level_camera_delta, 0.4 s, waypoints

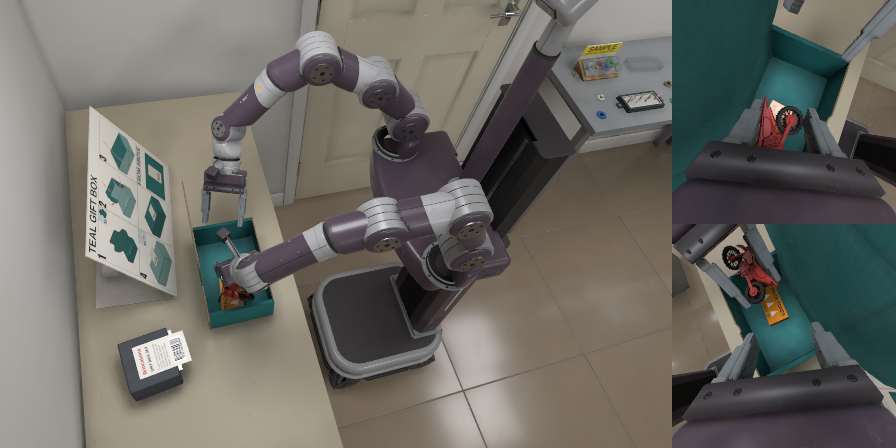R -126 1108 689, -2 76 -65, -100 2 5, 74. L -95 1139 581, -29 82 49, 87 1 49, 59. Base. Camera 1270, 12 84 53, 99 -14 0

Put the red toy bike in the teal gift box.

R459466576508520499476 L470550565500503501491 B500500501
